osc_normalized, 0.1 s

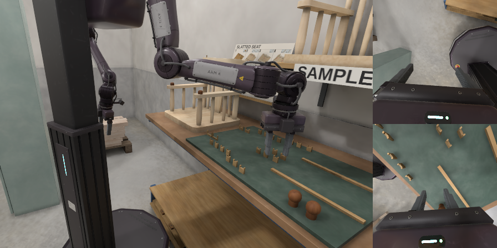R 166 -616 884, 0 0 -100, 49 -87 0, 44. L 188 269 758, -1 23 -97, -29 -93 -21, 110. Base. Camera -481 -694 1162, 80 51 -32, 55 -84 3

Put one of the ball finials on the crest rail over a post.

[-0.002, -0.012, -0.008, 0.006, 0.000, 0.000, 0.21, -0.002, -0.010, 0.004, 0.006, 0.000, 0.000, -1.00, -0.023, -0.120, -0.059]
